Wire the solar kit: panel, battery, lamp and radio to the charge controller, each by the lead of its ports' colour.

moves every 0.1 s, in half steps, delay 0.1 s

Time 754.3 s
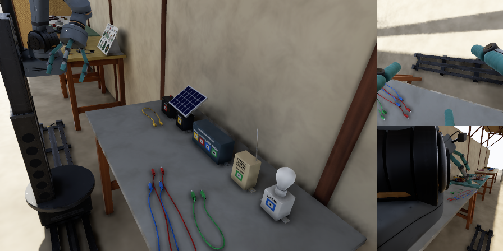C529 R381585495488578439402502521128e342495555

hold
B500498503
B500494510
B500488520
B500482530
B499476540
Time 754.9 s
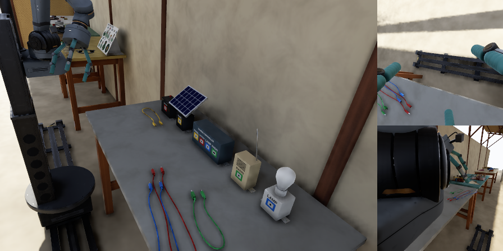C529 R386585496491578438401502517128e344495554

B498471549
B497465557
B495461563
B493456570
B490454574
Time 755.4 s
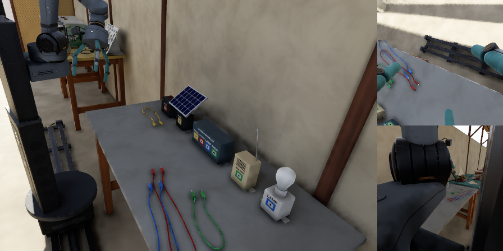C529 R410585499503578438400502497128e357495548

B486451578
B483451580
B480451582
B477453581
B475455579
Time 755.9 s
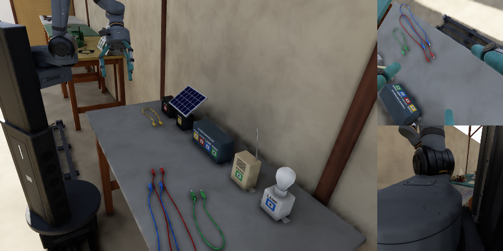C529 R439585507521578442405502467128e374495539

B474458576
B473463572
B473468566
B475473560
B477478552
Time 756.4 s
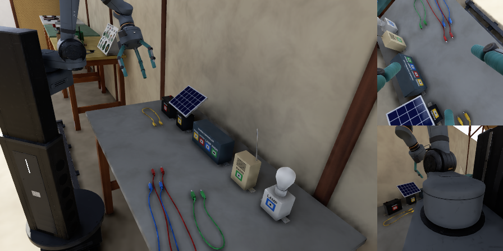C529 R457585517536578449418501443128e386495531

B480482544
B484486535
B488491526
B493495516
hold
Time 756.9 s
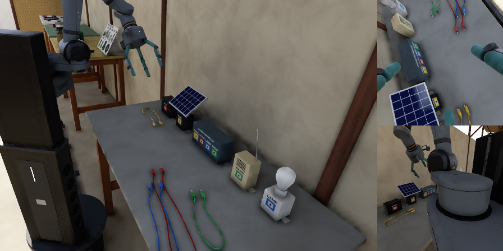C529 R462585523543578455426502432128e391495527

hold
hold
hold
hold
hold
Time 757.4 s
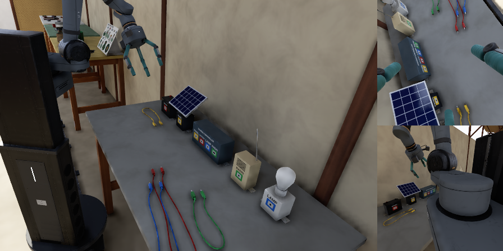C529 R462585524543578455427502432128e391495527

hold
R500514512497494504460
R501532526491488509460
R501548542486480514460
R503558552482474516460
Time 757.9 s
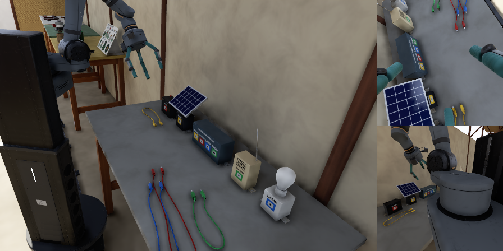C529 R462590527542578455431495428120e394496530

R501562552480472519460
R501562552482472518460
R501564554482472520460
R503564554482472520460
R503562554482472520460
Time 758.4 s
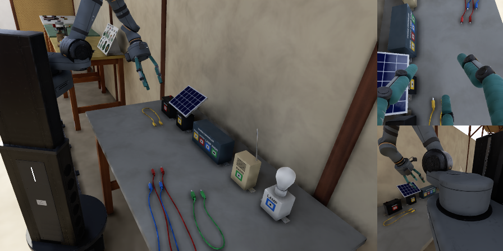C529 R463607542540577451455470416076e406502550

R501562554484472520460
R501562554484472520462
R501562552485472522500
R503562552483472522500
R503562552482472520500
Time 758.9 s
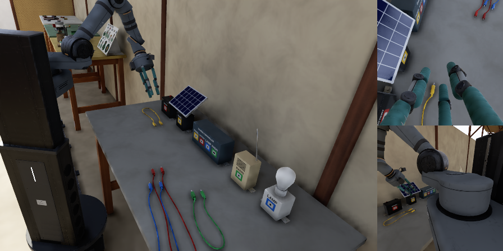C529 R463624556537577448485450415031e416515570

R503562554484472520500
R501562554487472522500
R502564550485472522500
R504568544485472522500
R504570534487474522500
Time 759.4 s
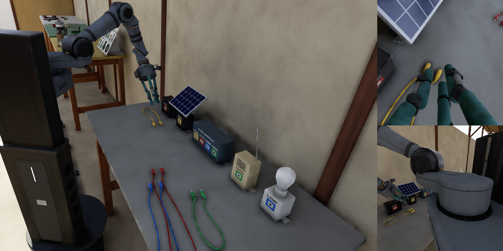C529 R464641570535576444518437425025e420532588

R507570523488476520500
R507558509492480515500
R506542501495488509500
R504522498
hold
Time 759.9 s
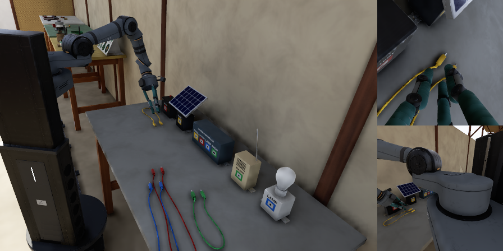C529 R466656574533575443538434435025e424548595

hold
hold
R510514487502496500500
R523526475
R524526469500498500500
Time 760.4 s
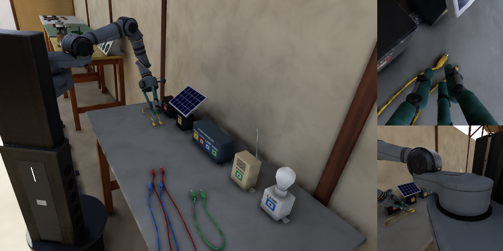C529 R467658572534575444539434436025e425549595

R519520477500498500500
R510518487
R505518491
R501514496
R501510496
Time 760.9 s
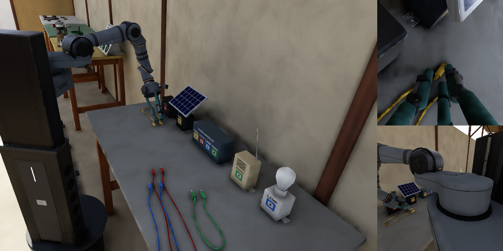C529 R471663568535575444540434436025e429554592

hold
R500502500
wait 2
R500502500
R500504500
hold
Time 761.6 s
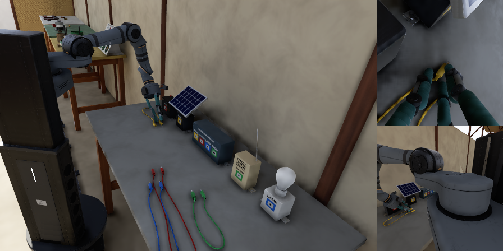C529 R471665567535575444540434436025e429556591

hold
hold
R500502500
R500504500
R500506500
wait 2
R500508498500498500500
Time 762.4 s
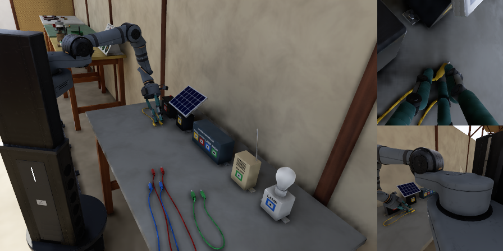C529 R471665567535575444540434436025e429556592

R499510496500494500476
hold
hold
hold
hold
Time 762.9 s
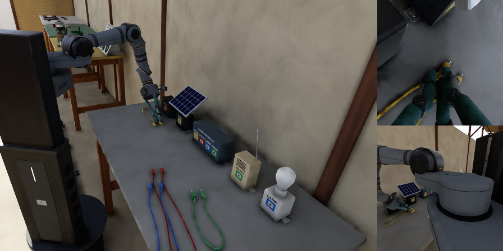C529 R471666567536575445541434437009e429556592

hold
hold
hold
R502500498
R500486500502494502500
